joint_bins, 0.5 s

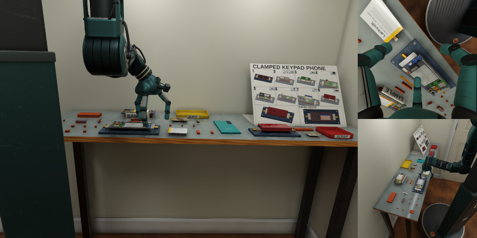R joints -53 -11 109 -41 -86 -108, 297 151 63, 4 -4 -100, -93 36 -5, 100, tips 0 -63 153, 50 29 153, -48 27 153. Torso joints 757. Base. Camera -163 -530 296, 64 72 -28, 75 -66 3

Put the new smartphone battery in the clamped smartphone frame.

162 139 117 116 131 131 128 128 138 128 122 124 128 133 126 128 128 128 128 128
